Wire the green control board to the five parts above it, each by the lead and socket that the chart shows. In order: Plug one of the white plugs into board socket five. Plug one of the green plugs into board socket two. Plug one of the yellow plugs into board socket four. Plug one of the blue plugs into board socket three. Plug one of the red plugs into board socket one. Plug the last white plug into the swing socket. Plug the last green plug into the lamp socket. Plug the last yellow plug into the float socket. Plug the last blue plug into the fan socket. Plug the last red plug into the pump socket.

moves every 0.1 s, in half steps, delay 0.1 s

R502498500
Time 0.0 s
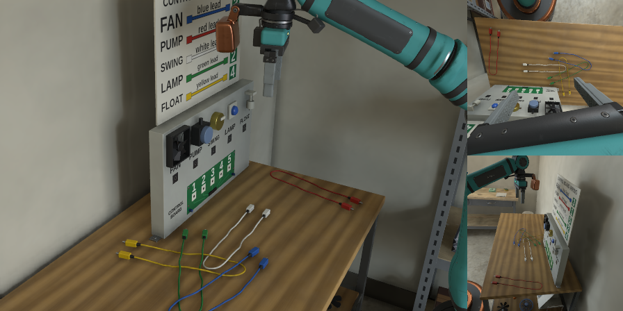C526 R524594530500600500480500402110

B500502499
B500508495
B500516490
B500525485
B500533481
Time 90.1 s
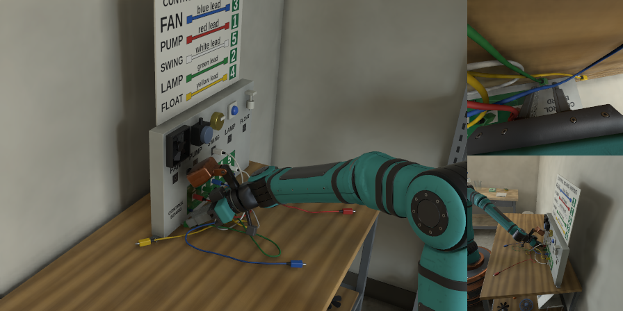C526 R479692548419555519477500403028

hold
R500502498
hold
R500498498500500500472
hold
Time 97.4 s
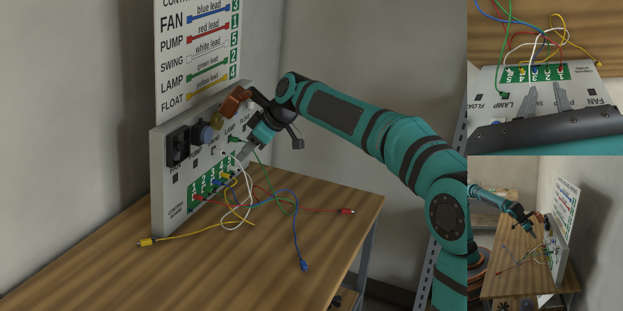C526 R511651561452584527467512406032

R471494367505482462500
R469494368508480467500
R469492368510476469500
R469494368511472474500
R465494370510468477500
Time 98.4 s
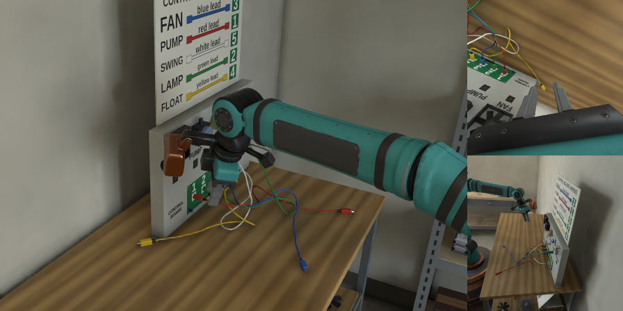C526 R492651506479594526513529405032

R403560519487470473500
R411566555488476467500
R420566573490482464500
R427568578495488462500
R431570577499492459500
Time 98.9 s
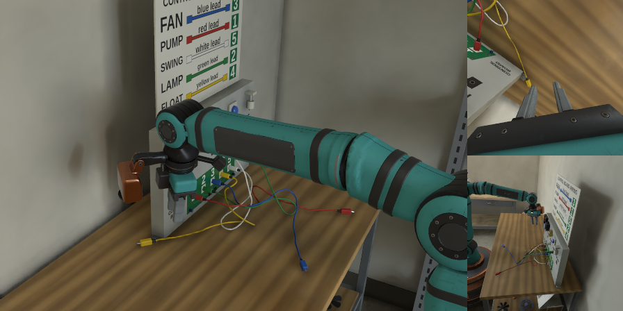C526 R472664510494599514538515409032

R439572566501494460500
R450568552503496460500
R468558531504496464500
R482546511505498472500
R494526501503498482500
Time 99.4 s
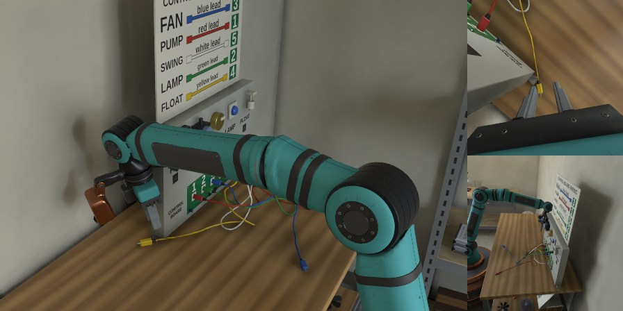C526 R460679523523596514545502411032

hold
hold
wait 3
R502498500
R504498501
hold
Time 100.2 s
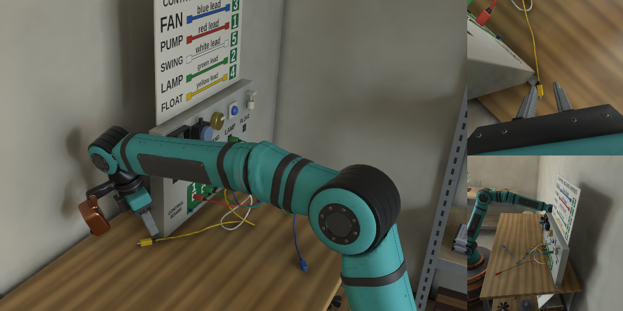C526 R459683524531594515546500411032

hold
hold
R495502505503500496492
R488508510505500493500
R483522513506500491500
R483534513506500491500
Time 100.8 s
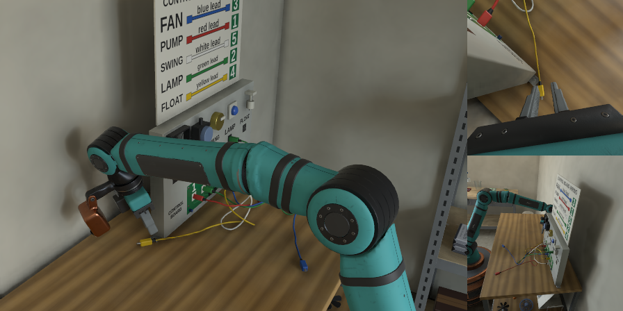C526 R458683525532593516546500411024

R488540512506500489500
R490540508506500489500
R495532505
R500520502503500496500
R502506500502500498500
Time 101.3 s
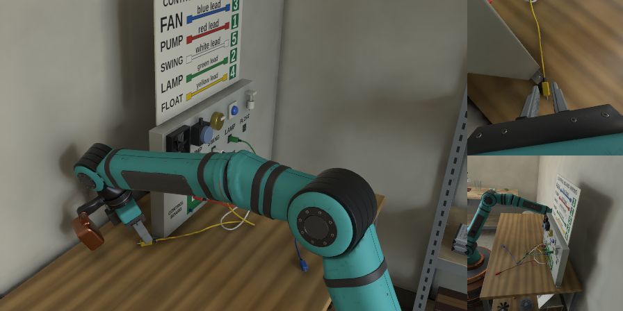C526 R455692527540590520546500411024

R502502498
hold
R502498498500500500476
hold
hold
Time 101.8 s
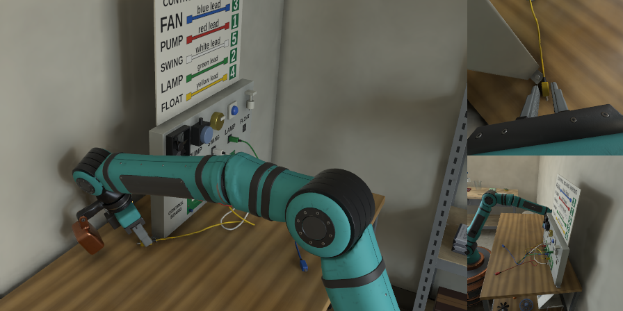C526 R455693527540589521546500411014

hold
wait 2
R504484499500502500509
R511472496
R535460484500506500500
R562460471500508500500
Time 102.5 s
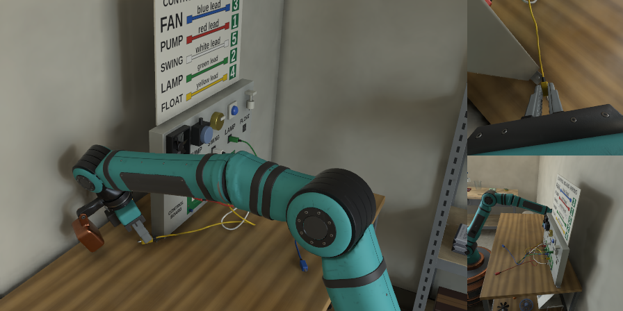C526 R456691527541589520545500411013

R584470460500512502500
R591486456500512502500
R593502456500512500500
R589514457500512500500
R567524467500512500500
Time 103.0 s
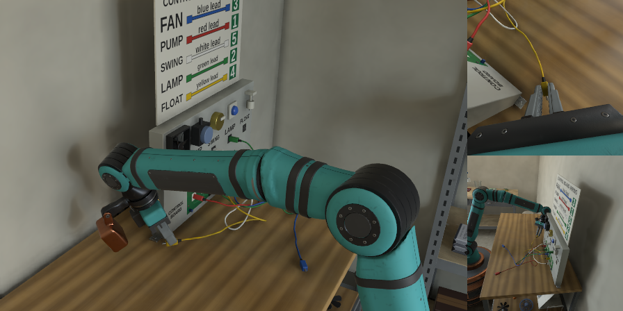C526 R473687518542589517537501407013

R542530479500510500500
R518528491
R507520495498504502500
R505510497494502513500
R502504498491500529500
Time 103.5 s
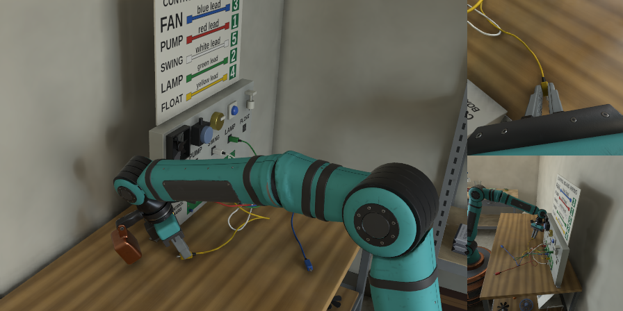C526 R480693514542589514532500405013

R502500500487500538509
R502500500486500542500
R502502500484500544500
R502500500484500544500
R502498500484500544500
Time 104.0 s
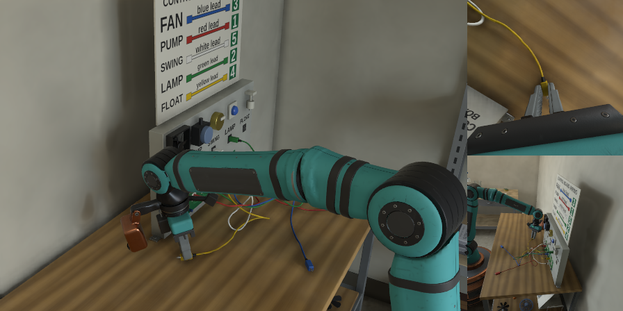C526 R480694514515599505532500405013

R502498498486500542500
R502498498486500542500
R502498498486500542500
R500500500484500542500
R502500500484500542500
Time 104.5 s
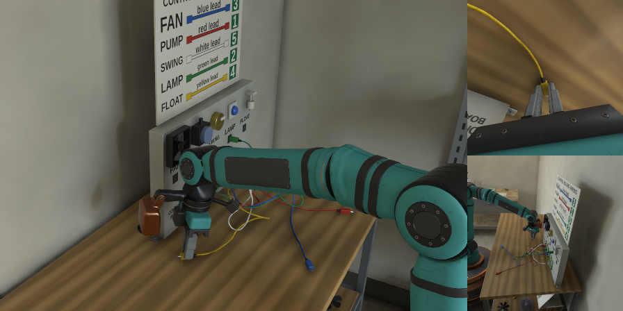C526 R480694514483598495532500405013

R502500500484500542500
R502500498486500542500
R500500498486500542500
R500500498486500542500
R500500498484500542500
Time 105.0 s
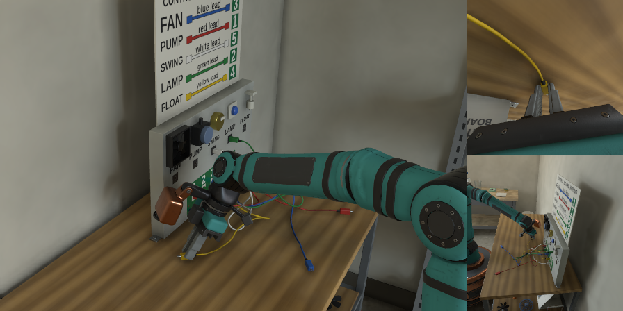C526 R480694514453587485532500405013

R502500498484500542500
R502500498484500542500
R502500498485500540500
R500500498487500536500
R500500498490500531500
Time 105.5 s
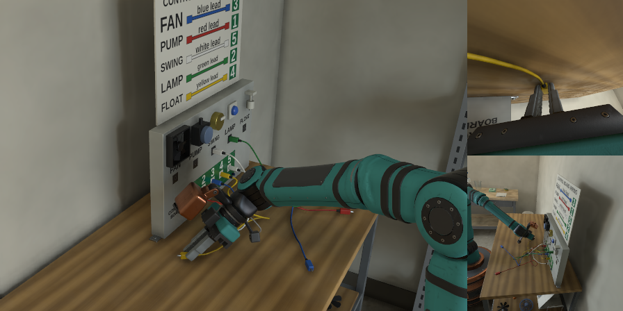C526 R481694514428565476532500405013

R500498498494500521500
hold
hold
hold
R500498498500498500510
R500496498500498500503
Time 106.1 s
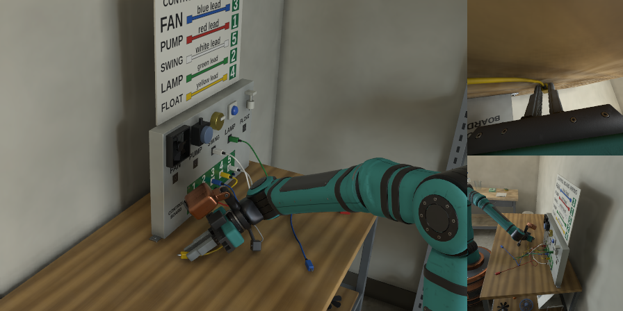C526 R481694514421555474531501405013

hold
R499496496500500498500
hold
hold
hold
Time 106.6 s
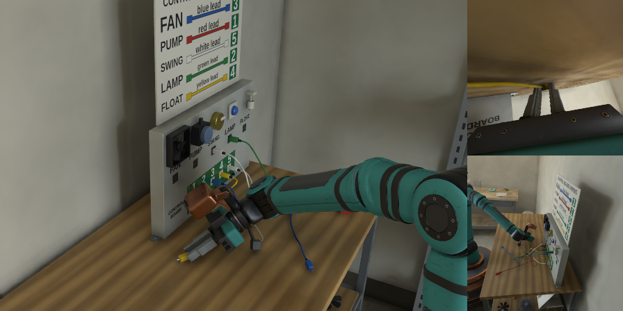C526 R480694514421555474532500405016

R500498498500500500492
R500498498500500500492
R502498498500500500494
R502498498500500500494
R500498498500500500494
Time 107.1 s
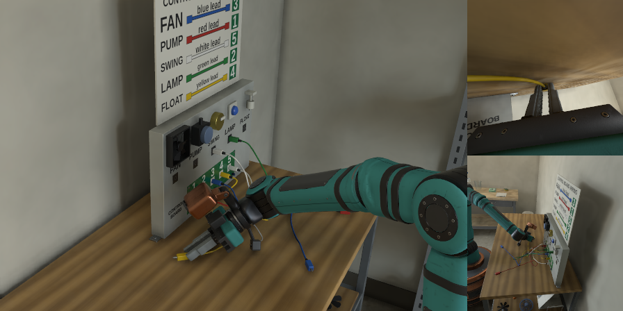C526 R480694514421555474532500405012

R500498498
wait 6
R499498496500500500510
R499498496500500500509
hold
hold
R496496497
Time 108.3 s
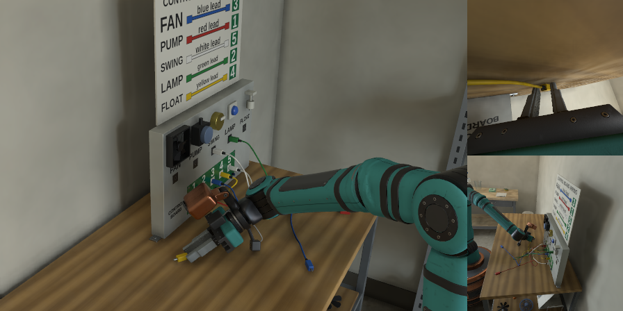C526 R480694514421555473532500405021

R485496495
R481498492
hold
hold
hold
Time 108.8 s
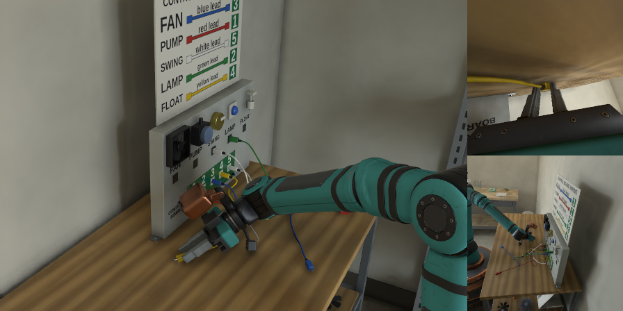C526 R478694513421555473532500405021

R502496498500500500479
hold
hold
R500498500
hold
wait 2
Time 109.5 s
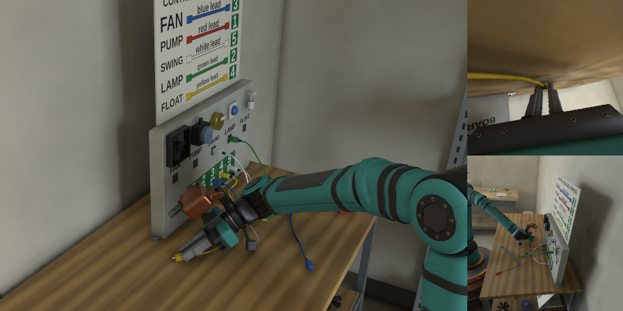C526 R478694513421555473532500405012

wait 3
R503484496502502498500
R507468497503504496500
R514444503505510493500
R522430514506514491500
R536416535508518487500
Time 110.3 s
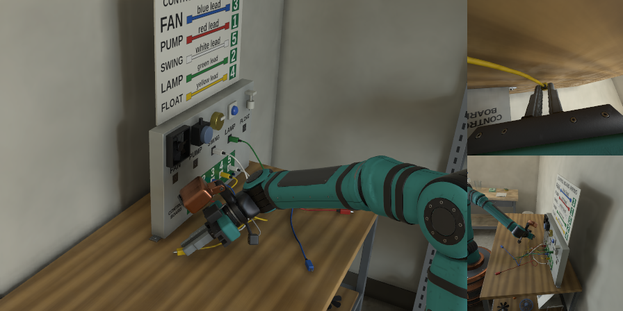C526 R479688514422558477529500404012

R551410556509520485500
R566412575507522485500
R572420586507524485500
R574430595507526485500
R575438599507528483500
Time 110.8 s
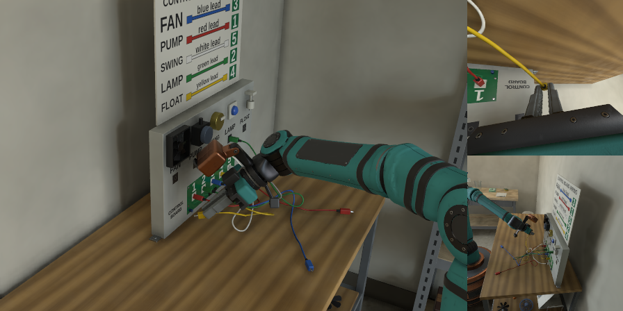C526 R492670528426567492513503401012

R577444601507530485500
R579448604505530485500
R576450607504532489500
R574454609501534492500
R571460613500536498500
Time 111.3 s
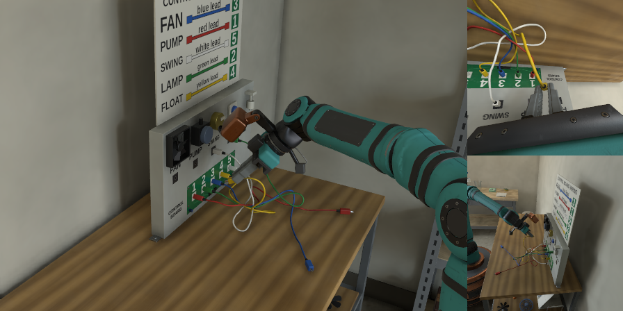C526 R509659550434575510491505401012

R571464614499534504500
R566468618500534510500
R562474619499532514500
R553482613501530518500
R543490599503528519500
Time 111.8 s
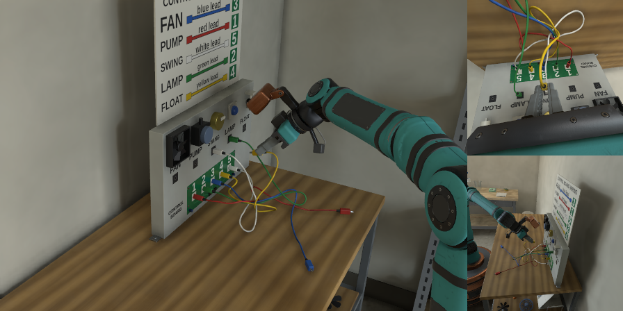C526 R524652576435571525466503406012

R532494579503522517500
R524496557502516513500
R514496535
R505496515502504502500
hold
